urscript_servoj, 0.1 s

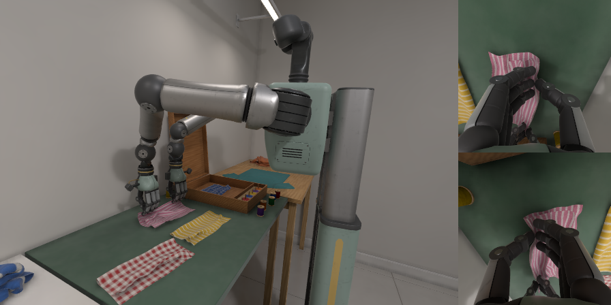R joints 98 10 -120 84 -62 11 -1, 549 -50 47, -1 0 -100, -97 25 1, 0, tips 0 -9 144, 23 7 147, 0 8 146, -23 8 146. L joints 98 13 -124 78 -60 15 -35, 590 102 47, -2 0 -100, 98 -19 -2, 0, tips 0 9 144, 23 -7 146, 0 -8 145, -23 -5 147. Torso joints 738. Base. Camera 39 819 437, 29 -94 -16, -95 -30 5
servoj([1.7030, 0.1818, -2.0938, 1.4730, -1.0835, 0.1863, -0.0140]) # right
rq_move(255) # right
set_thumb([0.000, -0.009, 0.144]) # right
set_index([0.023, 0.007, 0.147]) # right
set_middle([0.000, 0.008, 0.146]) # right
set_ring([-0.023, 0.008, 0.146]) # right
servoj([1.7174, 0.2326, -2.1628, 1.3611, -1.0505, 0.2632, -0.6084]) # left
rq_move(255) # left
set_thumb([0.000, 0.009, 0.144]) # left
set_index([0.023, -0.007, 0.146]) # left
set_middle([0.000, -0.008, 0.145]) # left
set_ring([-0.023, -0.005, 0.147]) # left
set_torso([0.738])
set_base([0.000, 0.000, 0.0000])

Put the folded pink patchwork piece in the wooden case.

servoj([1.7057, 0.1830, -2.0924, 1.4810, -1.0836, 0.1770, -0.0081]) # right
set_thumb([0.000, -0.006, 0.143]) # right
set_middle([0.000, 0.002, 0.143]) # right
set_ring([-0.023, 0.009, 0.146]) # right
set_thumb([0.000, 0.006, 0.143]) # left
set_middle([0.000, -0.002, 0.143]) # left
set_base([0.000, 0.000, -0.0001])
